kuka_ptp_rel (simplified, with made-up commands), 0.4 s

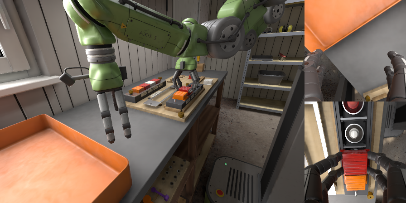R joints -52 15 22 70 129 136 2, 375 178 929, 0 0 -100, -100 2 0, 44, tips 19 -30 146, 18 30 146, -18 30 146, -18 -30 146. L joints 50 34 1 76 123 143 -141, 413 597 967, 0 0 -100, 83 -56 0, 126, tips 18 74 147, 18 -74 147, -18 -74 147, -18 74 147. Torso joints 818. Base. Camera 144 801 1152, 52 -75 -40, -83 -55 -6

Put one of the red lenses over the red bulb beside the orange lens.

R: PTP_REL {A1 0.43, A2 0.38, A3 -1.05, A4 -0.47, A5 1.55, A6 -1.52, A7 0.25}
R: GRIP(28.9)
L: PTP_REL {A1 -0.02, A2 -0.03, A3 0.02, A4 0.04, A5 -0.05, A6 0.05, A7 -0.02}
